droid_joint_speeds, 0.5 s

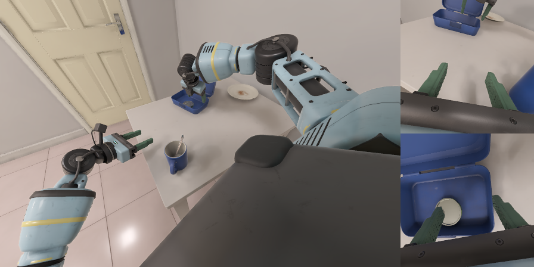R joints -46 133 61 67 -100 72 102, 651 -498 76, 17 -38 -91, -97 -22 -9, 82. L joints 79 0 -44 68 -96 51 -55, 602 -152 74, 13 -94 -32, -99 -14 0, 65. Torso joints 328. Camera 194 -57 478, 47 -49 -74, -72 -70 0

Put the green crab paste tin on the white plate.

[-0.39, 0.41, 0.36, -0.58, -0.40, 0.10, -0.27, 0.25, 0.00, 0.00, 0.00, 0.01, 0.00, 0.00, 0.01, 0.41, -0.002]
